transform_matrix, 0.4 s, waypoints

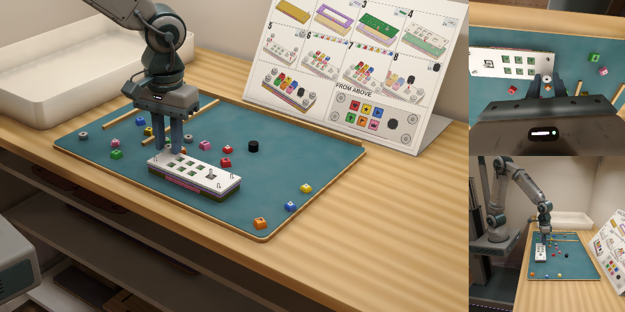R 443 -151 833, -1 0 -100, -34 94 0, 24. Camera -167 -991 1428, 58 63 -52, 73 -68 0
matrix: -0.942 -0.335 -0.006 0.443 -0.335 0.942 0.000 -0.151 0.006 0.002 -1.000 0.833; gripper: 0.024

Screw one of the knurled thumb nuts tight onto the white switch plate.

matrix: -0.224 -0.975 0.000 0.443 -0.975 0.224 0.002 -0.151 -0.002 0.000 -1.000 0.833
